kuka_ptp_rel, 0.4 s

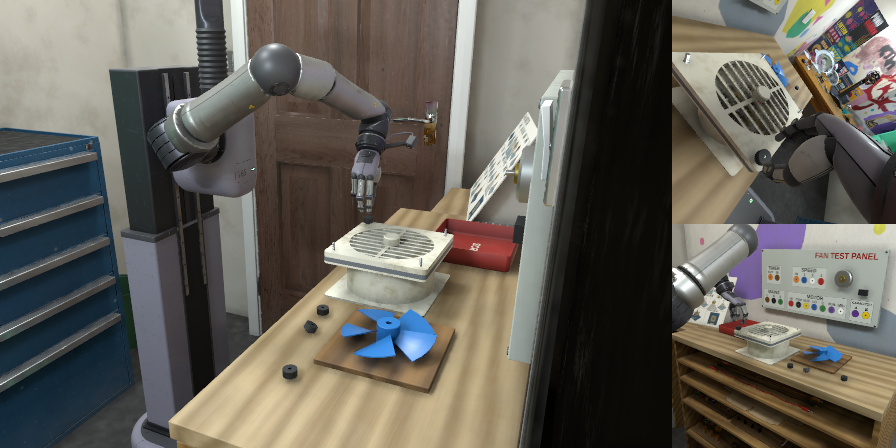R joints 125 6 61 96 -68 -100 159, 433 -4 137, 0 0 -100, 10 -99 0, 31, tips 12 18 104, 20 61 106, 5 62 105, -8 34 56. Torso joints 697. Base. Camera 803 -1007 463, -38 86 -33, 91 41 0

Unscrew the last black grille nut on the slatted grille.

PTP_REL {A1 1.24, A2 -2.08, A3 -4.08, A4 1.35, A5 0.57, A6 5.36, A7 -1.15}
GRIP(31.4)
